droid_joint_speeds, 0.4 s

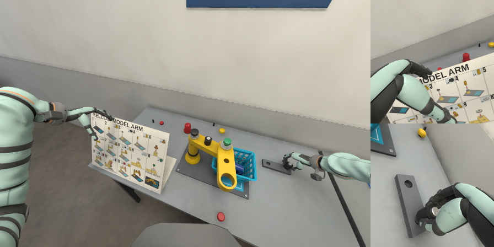R joints 47 91 -87 88 145 -12 -48, 424 -507 49, 0 0 -100, 96 27 0, 22, tips 14 24 104, 20 58 105, 5 58 105. L joints 23 49 20 122 114 -121 75, 419 307 310, -3 -42 -91, -100 9 0, 81, tips 13 10 103, 18 -89 104, 3 -90 105. Torso joints 299. Base. Head 2 40. Camera 114 1 632, 72 2 -70, 3 -100 0

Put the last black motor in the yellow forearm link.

[0.66, 0.39, -0.42, 0.49, -0.58, -0.15, 0.71, 0.92, -0.003, -0.015, 0.011, 0.000, 0.011, 0.003, 0.001, 0.011, 0.003, 0.00, 0.00, 0.00, 0.00, 0.00, 0.00, 0.00, 0.00, 0.000, 0.000, 0.000, 0.000, 0.000, 0.000, 0.000, 0.000, 0.000, 0.000, 0.000, 0.000, 0.000, 0.00, 0.00]
